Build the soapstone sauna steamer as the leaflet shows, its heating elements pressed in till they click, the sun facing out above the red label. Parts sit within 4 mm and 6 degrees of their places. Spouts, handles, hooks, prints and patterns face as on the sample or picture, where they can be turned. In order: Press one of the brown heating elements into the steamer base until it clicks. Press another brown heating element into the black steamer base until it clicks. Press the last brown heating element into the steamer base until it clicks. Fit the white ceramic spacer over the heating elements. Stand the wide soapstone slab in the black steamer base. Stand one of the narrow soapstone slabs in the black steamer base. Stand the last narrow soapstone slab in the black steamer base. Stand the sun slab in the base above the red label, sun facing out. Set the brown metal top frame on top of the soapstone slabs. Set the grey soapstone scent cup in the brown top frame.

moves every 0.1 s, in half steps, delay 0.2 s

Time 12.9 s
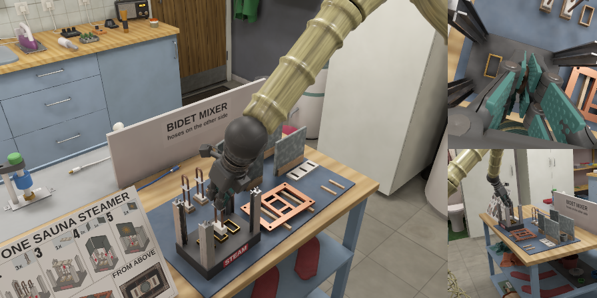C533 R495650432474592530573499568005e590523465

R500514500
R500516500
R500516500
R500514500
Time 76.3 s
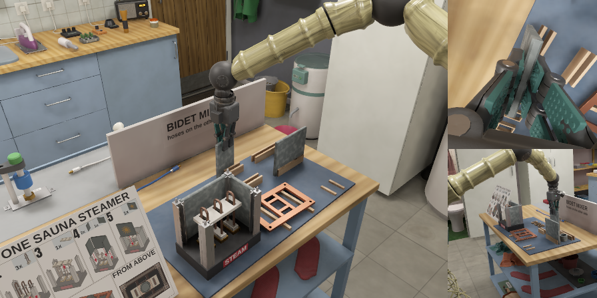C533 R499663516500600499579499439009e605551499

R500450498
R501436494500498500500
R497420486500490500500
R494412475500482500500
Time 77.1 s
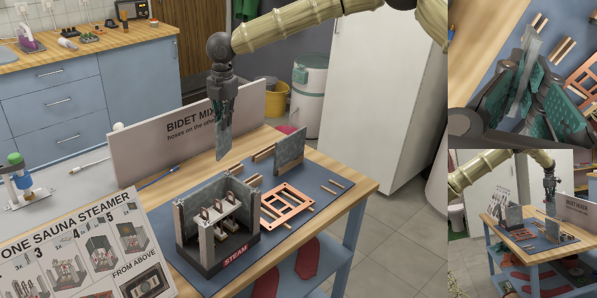C533 R498639509500600499589499453009e609540496

R486440420500464500500e493466471
R484446416500466500500e491470471
R485448412500464500500e489478475
R485452410500464500500e487482474
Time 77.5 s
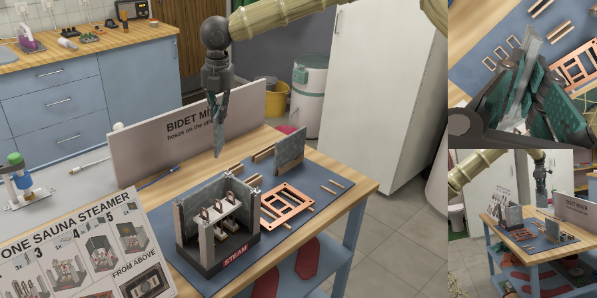C533 R494625492500600499598500479009e610533491

R485456408498466500500e485480472
R483460408498466500500e481484472
R483464406500464500500
R483470406500464500500
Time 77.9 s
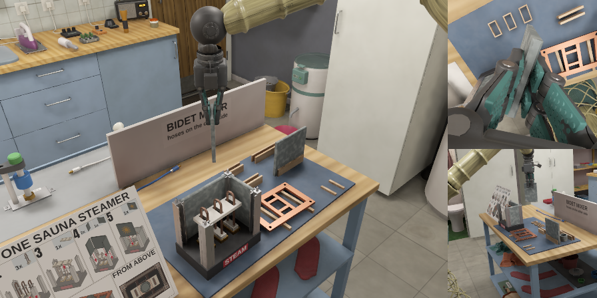C533 R491615472500600499600500506009e607528485

R484472404500464500500
R484476404500464500500
R484480404500466500500
R484484404498466500500
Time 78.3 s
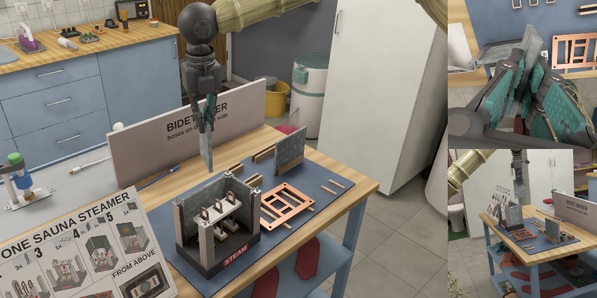C533 R486609451501600500594500534009e601525479

R482492402498464500500
R482502404500466502500
R486514416500472502500
R491522435498478500500
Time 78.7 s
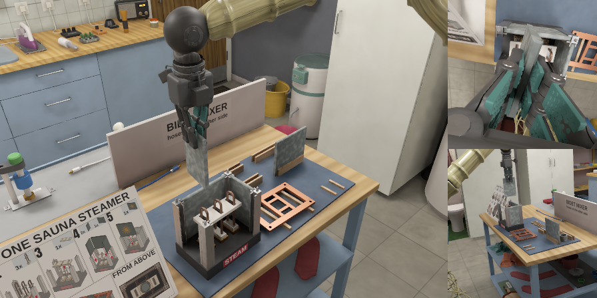C533 R482607430501600499582500558009e594525471

R494526461498488500500
R496524481500496500500
R501514494
R500502498
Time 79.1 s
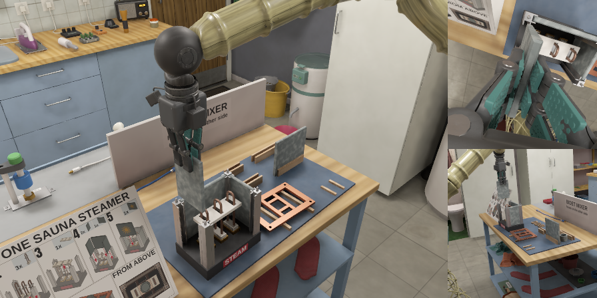C533 R480612418500600499573500568009e587528466

hold
hold
R500508502
R498520504
R496520502
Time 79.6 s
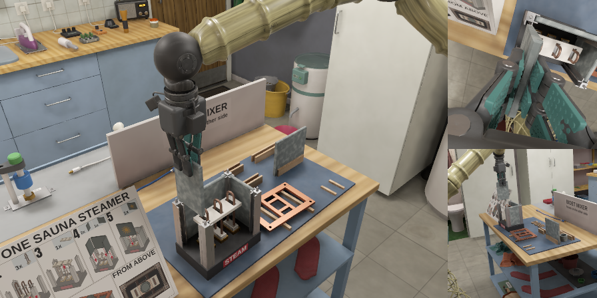C533 R479614417500600499573500569009e586529465

R498514500
R502512498
R502514500
R500520500
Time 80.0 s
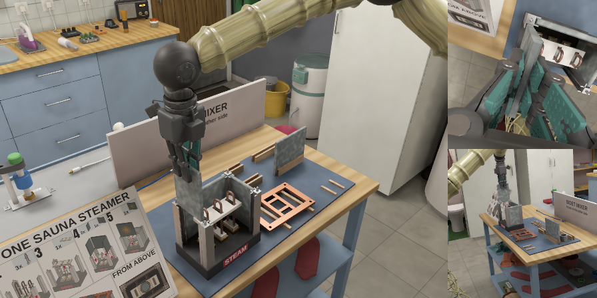C533 R479618418500600499573500568009e585531466

R500526500
R500532498
R502534500
R502536500
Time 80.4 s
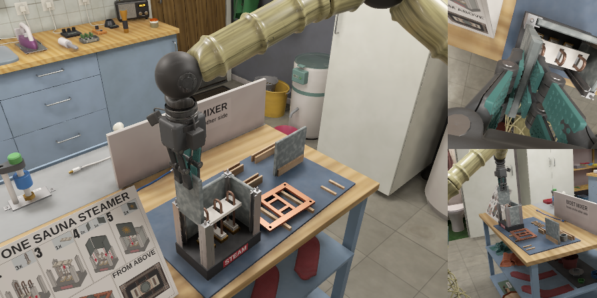C533 R479623418500600499573500568009e584533467

R500540500
R500552500
R500562500
R500564500
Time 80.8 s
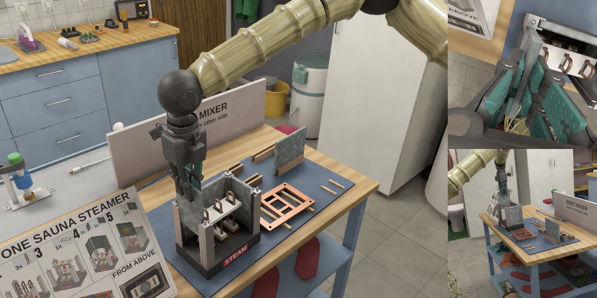C533 R479633418500600499573500568009e581536467

R500560500
R502546500
R500530500
R500518500
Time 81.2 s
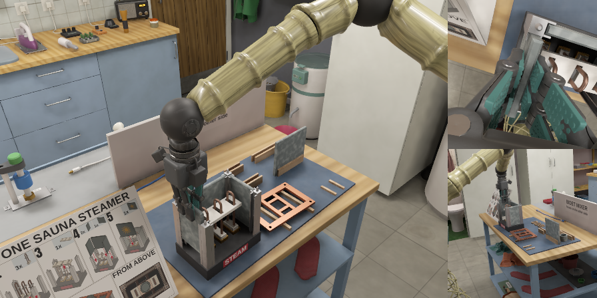C533 R479647418500600499573500568009e577543468

R500512500
R500504500
hold
hold
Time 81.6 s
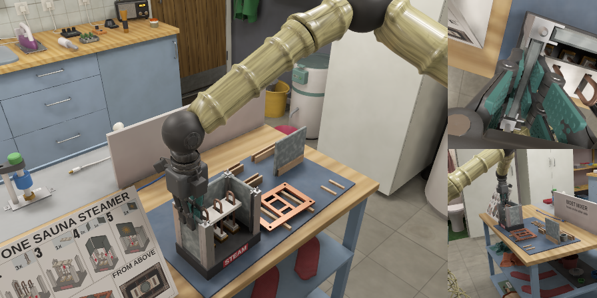C533 R479653418500600499573500568009e576545468

R500502500500500500516
R500500500
R500498500
hold
hold
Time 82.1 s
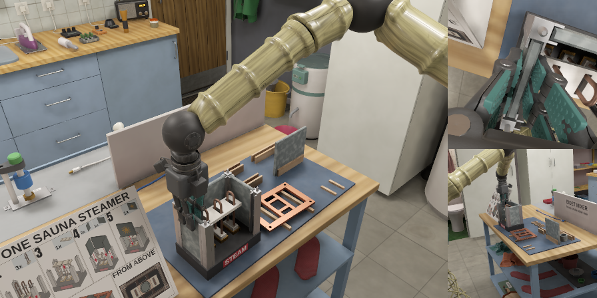C533 R479653418500600499573500568021e576546468

hold
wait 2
R500482498500500500508
R500462500
R504446504
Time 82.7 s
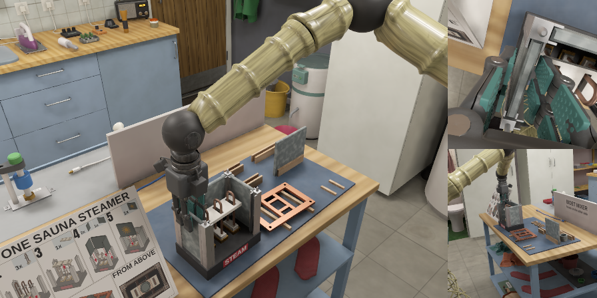C533 R479653418500600499573500568025e576545468

R509442509500502500500
R519446526502512502500
R530454545504520502500
R542466563506528505500e554450520
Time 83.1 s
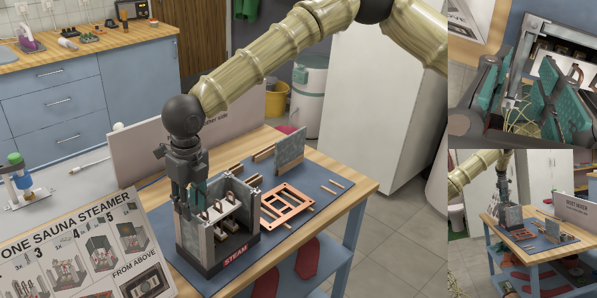C533 R480642419500600499573501568033e580540469

R551478576508534505500e560448520
R554486580508536503500e560454522
R556494582508536503500
R554498582510536503500
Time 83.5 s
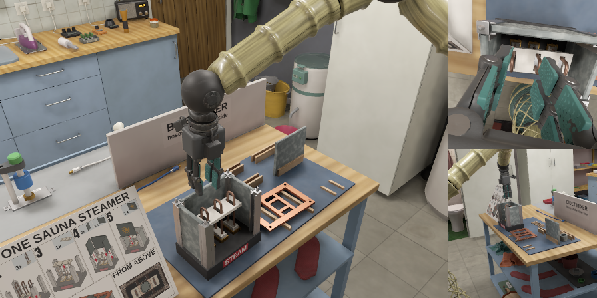C533 R487635429497600503584501554033e592530473

R556502582510536501500
R556504582510536501500
R556506582510536501500
R554508582510534501500
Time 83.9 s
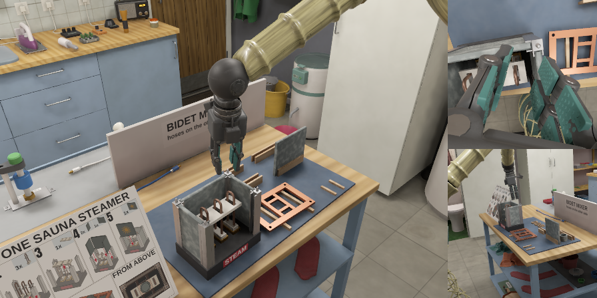C533 R501634450497599511597500526033e604521477

R554510580510534499500
R554512580510536497500
R554512582510536497500
R554512582510536497500
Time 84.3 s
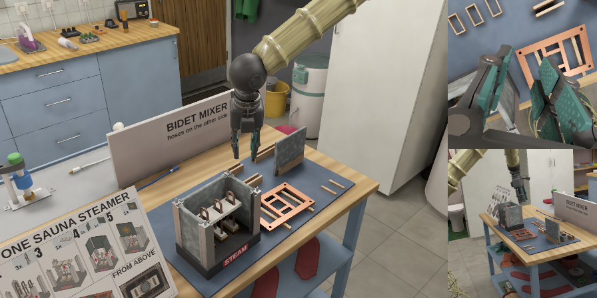C533 R514636468500598519600500499033e614516479

R556514580510536497500
R556516580510536497500
R554516580510536497500
R554516578511536495500
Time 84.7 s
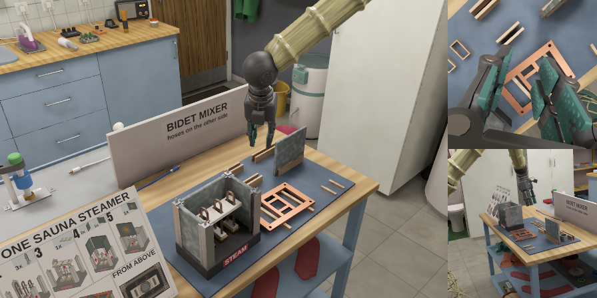C533 R525639483507597524597499475033e620514481

R554516578509536493500
R554518580509534493500
R554520580509534495500
R549518571509530495500
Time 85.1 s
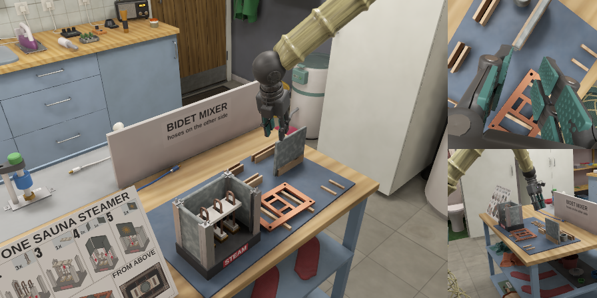C533 R540643503519594527584499446033e623514482

R544514561507524495500
R533510548504514496500
R521508532
R511504515
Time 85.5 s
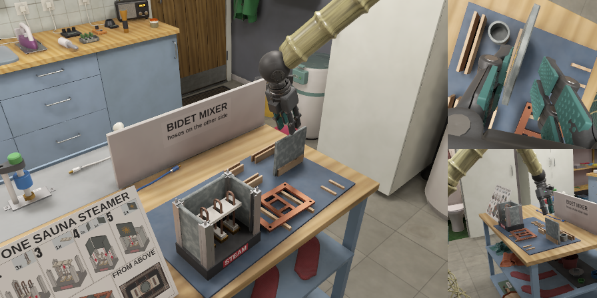C533 R551647519529592526569499428033e625516486

hold
hold
hold
R500512498500502500500
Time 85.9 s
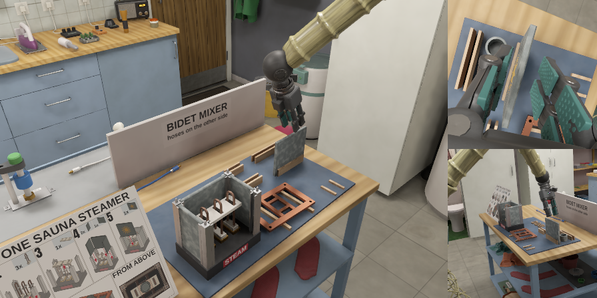C533 R554649524530592526568499427033e626517487

R502526498
R500538498498500500500
R500542498
R500542498
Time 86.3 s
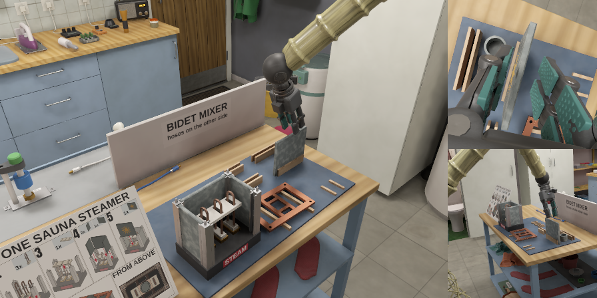C533 R554651523530592526567499426033e625518488

R500540498
R500530498
R500520500
R500508500
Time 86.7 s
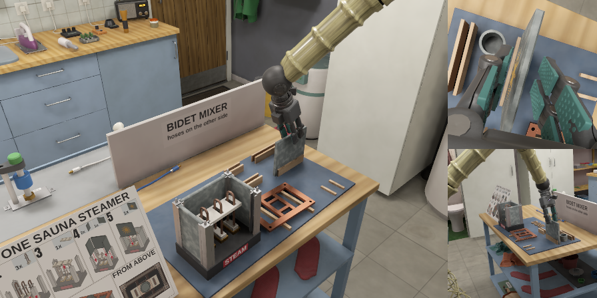C533 R554661523530592526567498426033e621523490

hold
R500498498500500500467
hold
hold
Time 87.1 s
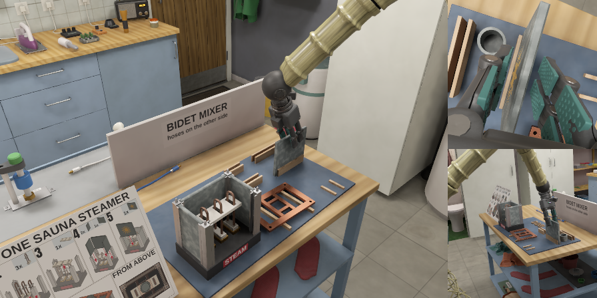C533 R554663523530592526567498426033e619524490

hold
hold
hold
hold
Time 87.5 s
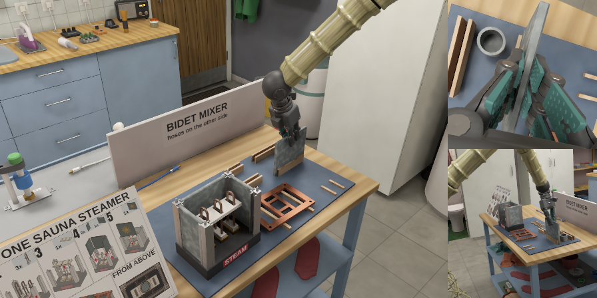C533 R554663523530592525567498426009e620524490

hold
R500484500
R500466500
R498446498
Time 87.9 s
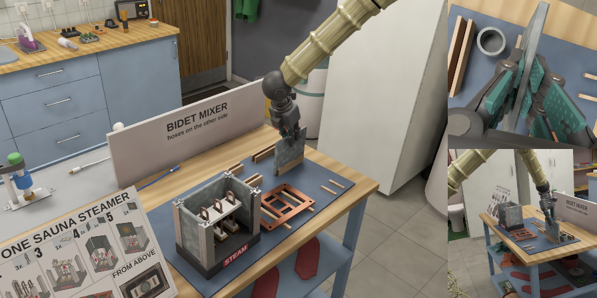C533 R554663523530592525567498426009e620524490

R497430492
R491428485502488502500
R488436479502474500500
R487446473500468500500
